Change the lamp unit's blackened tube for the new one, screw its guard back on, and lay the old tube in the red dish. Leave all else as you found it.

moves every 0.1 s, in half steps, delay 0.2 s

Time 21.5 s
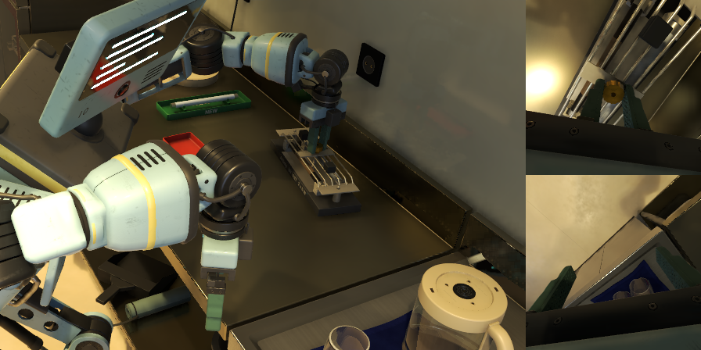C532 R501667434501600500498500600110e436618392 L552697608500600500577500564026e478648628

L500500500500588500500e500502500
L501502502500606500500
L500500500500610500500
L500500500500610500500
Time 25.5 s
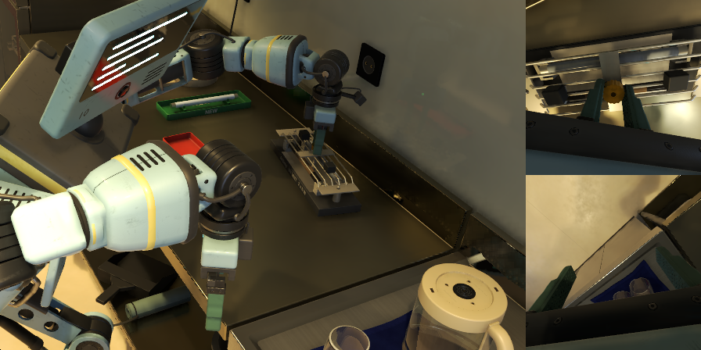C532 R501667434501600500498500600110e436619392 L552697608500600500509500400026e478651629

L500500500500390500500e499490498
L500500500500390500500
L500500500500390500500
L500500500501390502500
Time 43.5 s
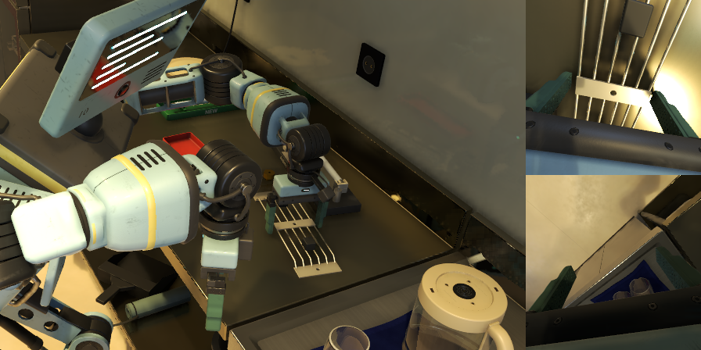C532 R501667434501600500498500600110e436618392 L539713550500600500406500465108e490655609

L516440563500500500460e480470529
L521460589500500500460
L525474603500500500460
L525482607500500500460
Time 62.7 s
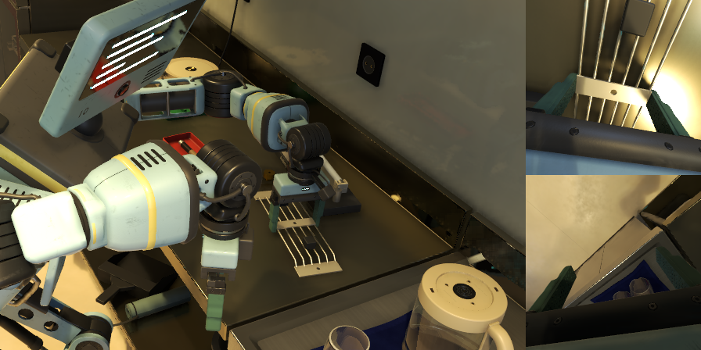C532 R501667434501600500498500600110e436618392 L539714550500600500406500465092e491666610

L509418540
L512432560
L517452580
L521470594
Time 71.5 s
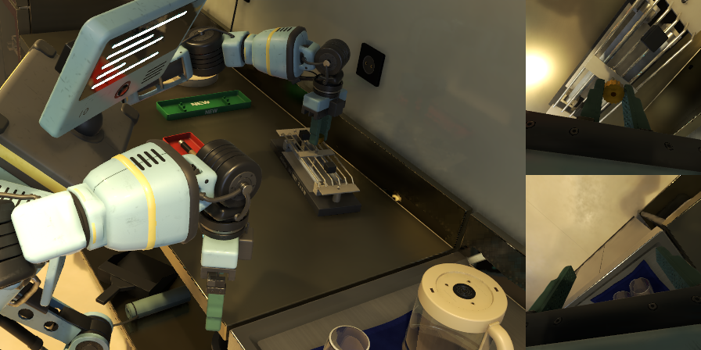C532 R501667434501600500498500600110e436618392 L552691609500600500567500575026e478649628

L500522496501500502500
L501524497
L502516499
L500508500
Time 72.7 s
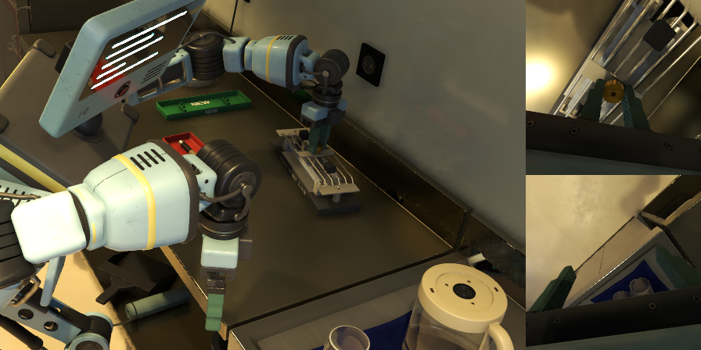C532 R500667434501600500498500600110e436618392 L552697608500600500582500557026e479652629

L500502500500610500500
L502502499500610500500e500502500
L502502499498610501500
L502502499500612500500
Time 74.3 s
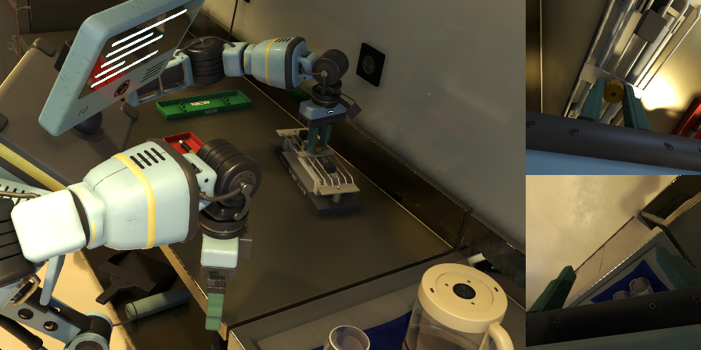C532 R500667434501600500498500600110e436618392 L552697608500600500408500461026e479656629

L501502497500612500500
L501502497500612500500e502498499
L501502497500610500500
L501502497500612500500
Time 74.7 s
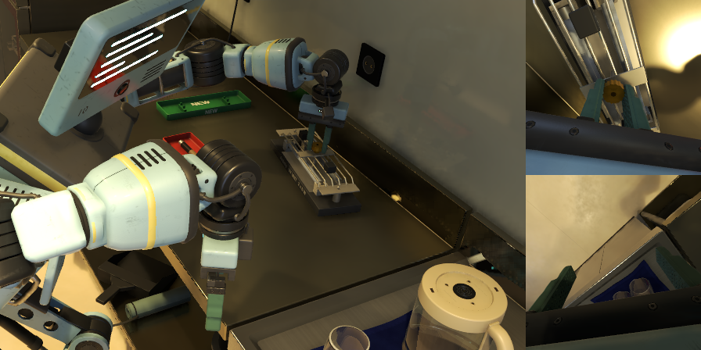C532 R501667434501600500498500600110e436618392 L552697608500600500410500543026e479656629

L501502497500612500500
L501502497500602500500
L501502497500562500500
L499502498500524500500
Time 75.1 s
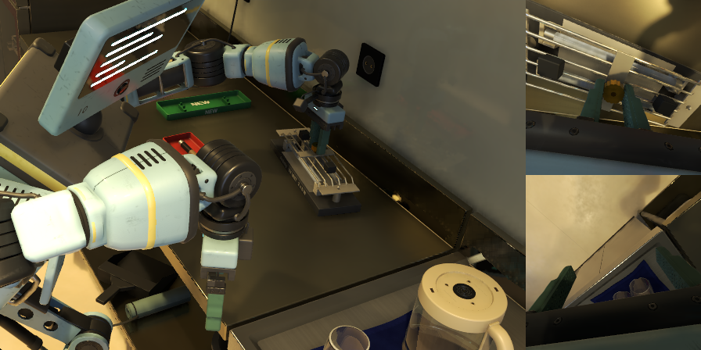C532 R501667434501600500498500600110e436618392 L552697608500600500462500592026e479657629

hold
hold
L501502497500452500512
L501502497500406500500e500496500
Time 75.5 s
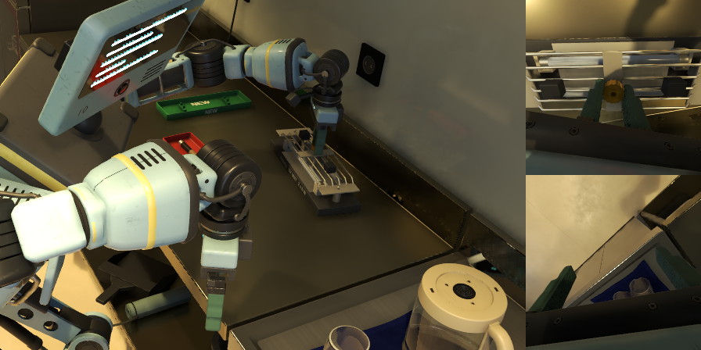C532 R501667434501600500498500600110e436618392 L552697608500600500490500599026e479657629

L500502500500390500500
L498500501500390500500
L500498500499390498500
Re501500502 L500498500500390500500e498492501
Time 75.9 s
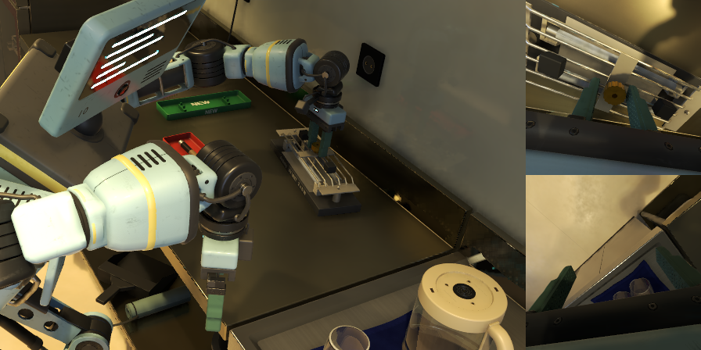C532 R501667434501600500498500600110e436618392 L552698608500600500439500579038e479657629

L500500500500390500500
L500500500500388500500
L501500502500390500500
L501498502500390500500
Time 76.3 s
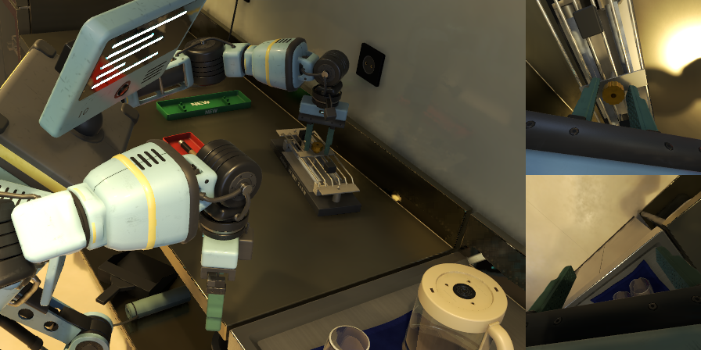C532 R501667434501600500498500600110e436618392 L552697608500600500400500507038e479656629

L500500500500390500500
L500500500500390500500e499490498
L500500500500390500500
L500498500500390500500
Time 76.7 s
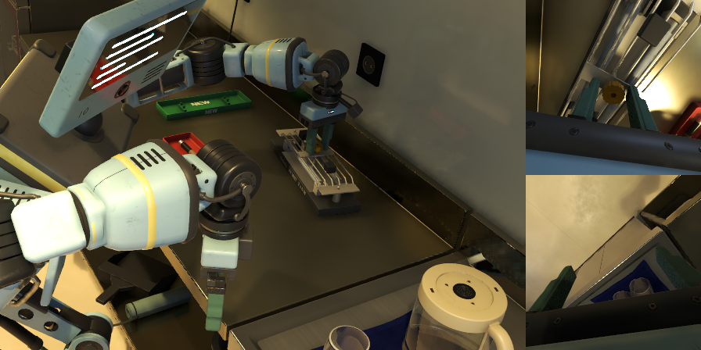C532 R501667434501600500498500600110e436618392 L552697608500600500428500431038e479656629

L500500500500390500500
L500500500500390500500
L500500500500390500500
L500500500500390500500
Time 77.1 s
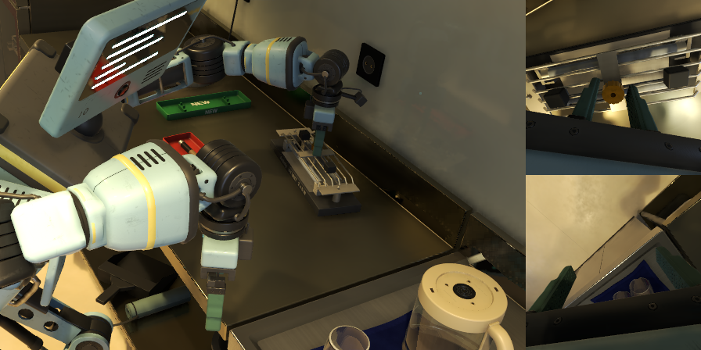C532 R501667434501600500498500600110e436618392 L552697608500600500513500401038e479654629

L500500500500390500500
L500498500501388502500e498490496
L500498500501388502500
L499498498500390500500
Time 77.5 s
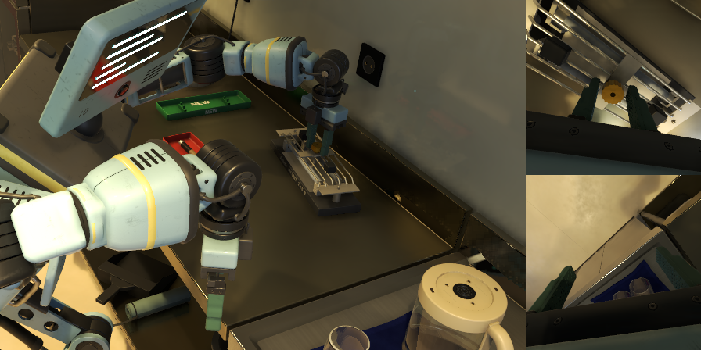C532 R501667434501600500498500600110e436618392 L552697608500600500576500435038e479654629

L500502500500390500500
L500500500500406500481
L500500500500482500500
L500500500500566500500
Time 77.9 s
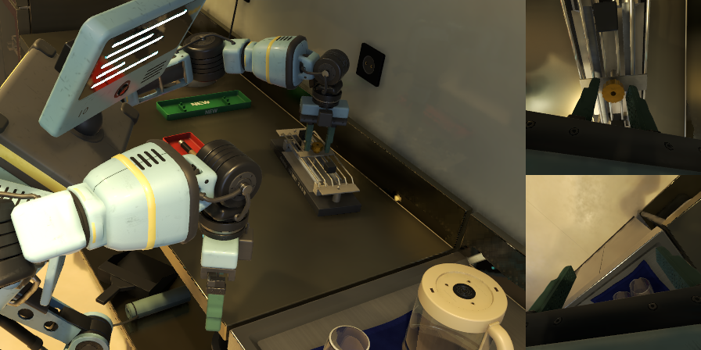C532 R501667434501600500498500600110e436618392 L552697608500600500599500513038e479653629

L501500502500604500500e499496498
L500500500500610500500
L500500500500610500500
L503500501500610500500
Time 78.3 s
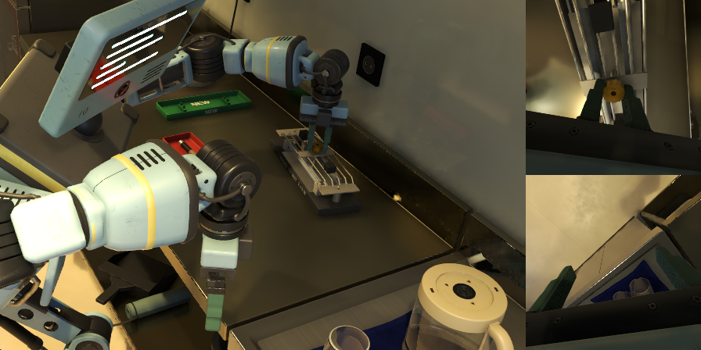C532 R501667434501600500498500600110e436619392 L552697608500600500599500487026e479653629

L503500501500610500504
L503500501500612500500
L502500499500610500500
L502500499499610498500
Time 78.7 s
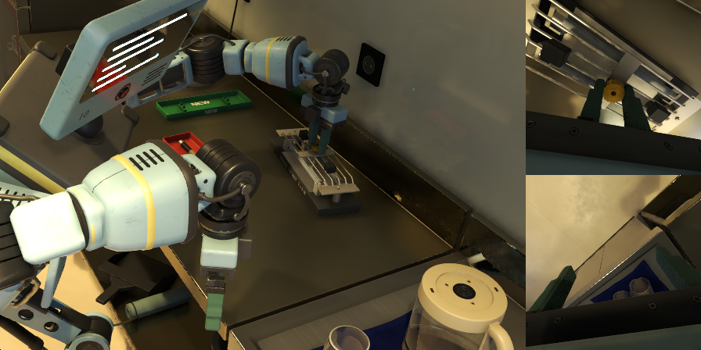C532 R500667434501600500498500600110e436619392 L552697608499600500548500412026e479654629

L502500499499612498500e499500503
L502500499500610500500
L504500498500610500500
L504500498499612498500
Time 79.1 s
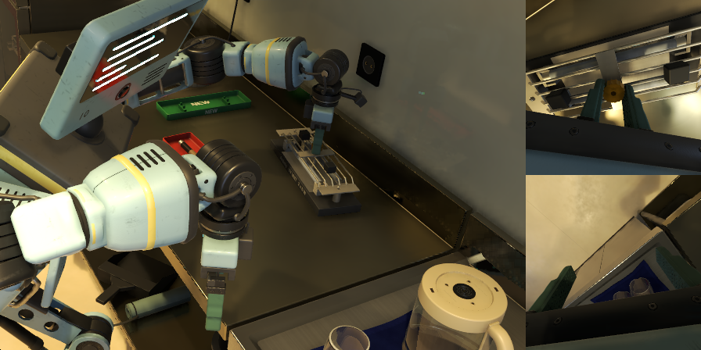C532 R501667434501600500498500600110e436618392 L552697608500600501467500406026e479655629

L503500497497612499500
L501500497498610501500e499496498
L501500497500610500500
L501500497500610500500
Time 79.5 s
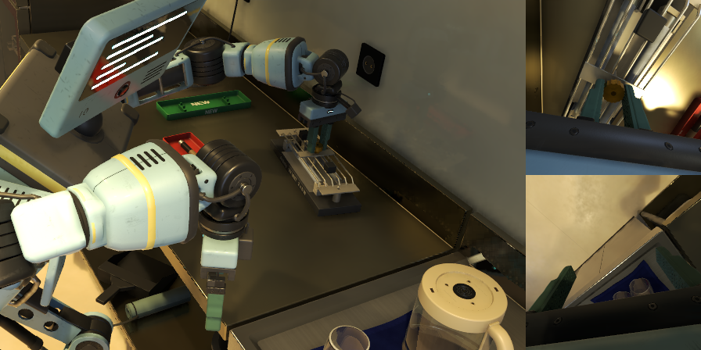C532 R501667434501600500498500600110e436618392 L552697608500600500408500462026e479655629

L501500497498610501500
L501500497498612501500
L501500497500612500500
L501500497500612500500
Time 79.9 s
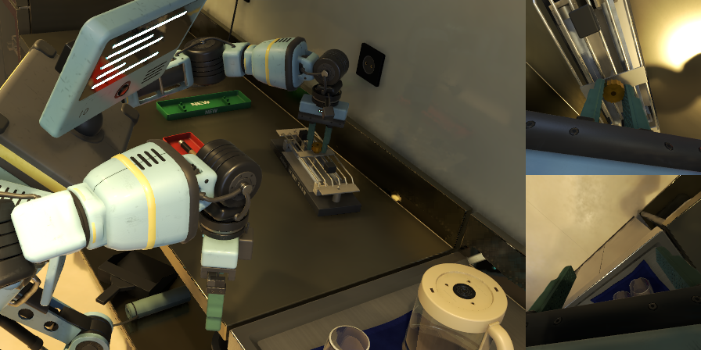C532 R501667434501600500498500600110e436618392 L552697608500600500405500533026e479656629

L501500497498610501500
L499500498500602500500
L499500498500564500500
L499500498500522500500
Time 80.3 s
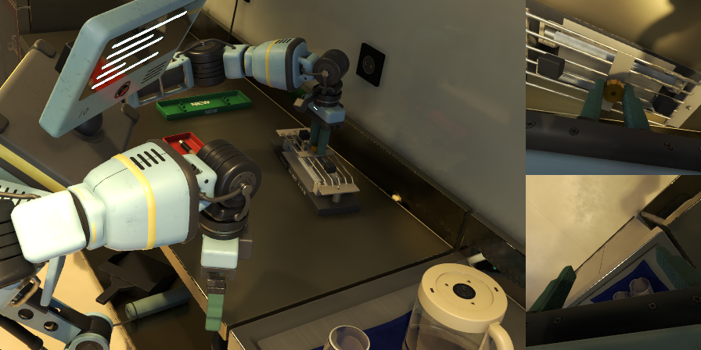C532 R501667434501600500498500600110e436618392 L552697608500600500461500592026e479657629

L499500498500504500500
hold
L499500498500492500512
L499500498500454500500e500492500
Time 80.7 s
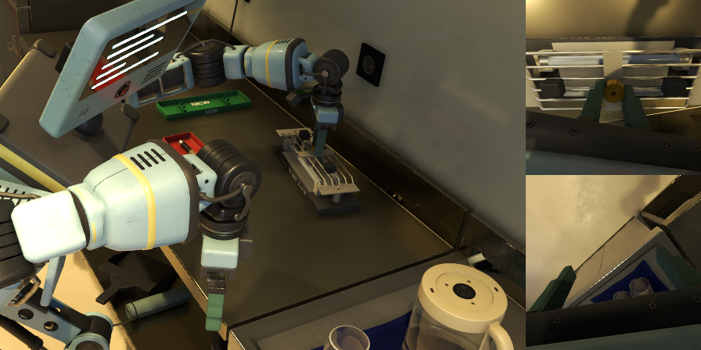C532 R501667434501600500498500600110e436618392 L552697608500600500489500599026e479657629

L500500500500412500500
L500500500500392500500
L500502500498390501500
L500500500500390500500
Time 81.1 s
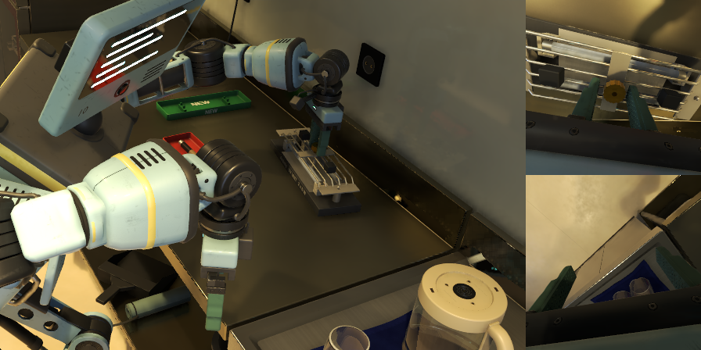C532 R501667434501600500498500600110e436618392 L552697608500600500456500590038e479656629

L501500502500390500500
Re500502500 L500500500500390500500e498492501
L500500500500388500500
L500498500500390500500
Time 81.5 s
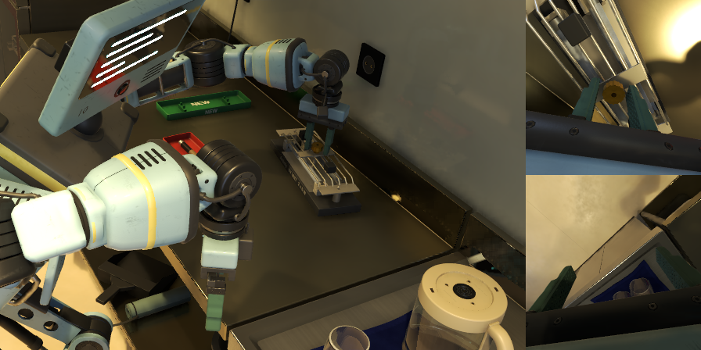C532 R501667434501600500498500600110e436618392 L552697608500600500404500528038e479657629

L500500500500390500500
L500500500500390500500
L500500500500390500500
L500500500500390500500e499490498
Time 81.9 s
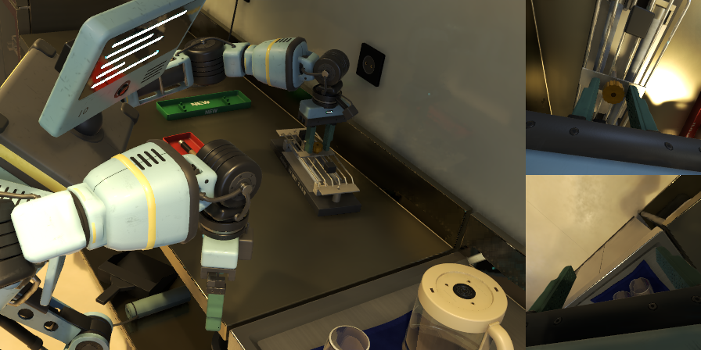C532 R501667434501600500498500600110e436618392 L552697608500600500421500439038e479656629

L500500500500390500500
L500500500500390500500
L500500500500388500500
L500500500500390500500
